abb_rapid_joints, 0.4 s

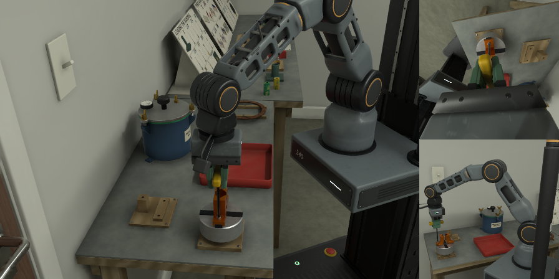R joints -21 29 88 0 63 138, 526 178 190, 0 -1 -100, 89 -45 0, 15. Torso joints 478. Base. Camera 783 845 679, -30 -82 -48, -93 36 -4
MoveAbsJ [-21.0,28.9,88.2,-0.4,63.0,137.7], vmax, fine, tool0;
g_MoveTo 15.3;
Set_torso [478.3];
Set_base [0.0,0.0,0.0];

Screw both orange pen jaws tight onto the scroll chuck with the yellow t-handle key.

MoveAbsJ [-20.0,28.7,85.3,-0.4,66.0,122.4], vmax, fine, tool0;
g_MoveTo 0.5;
